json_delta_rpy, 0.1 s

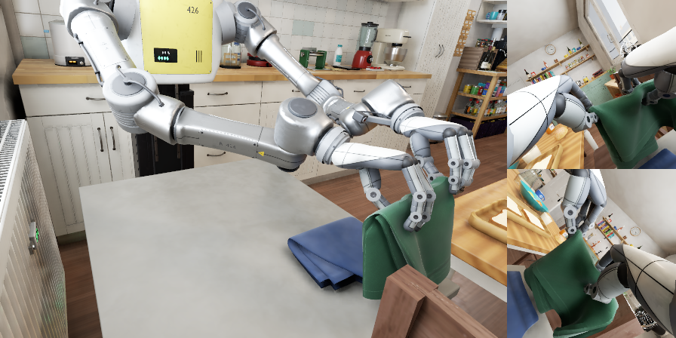R 879 100 168, 62 4 -79, 66 51 55, 3, tips 17 42 133, 21 62 136, 7 61 136, -11 54 132. L 871 212 200, 57 -20 -80, -80 11 -60, 0, tips 18 -47 132, 18 -63 136, 6 -57 134, -11 -53 132. Base. Camera 1077 -316 414, -76 50 -41, 52 85 7

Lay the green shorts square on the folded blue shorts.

{"right": {"position": {"x": -0.7, "y": 0.6, "z": -4.9}, "rotation": {"roll": -0.1, "pitch": -0.1, "yaw": 0.0}, "grip": 0.00, "thumb": {"thumb_x": 0.0, "thumb_y": 0.1, "thumb_z": 1.0}}, "left": {"position": {"x": -2.1, "y": 0.8, "z": -6.0}, "rotation": {"roll": -0.4, "pitch": -0.1, "yaw": 0.1}}}
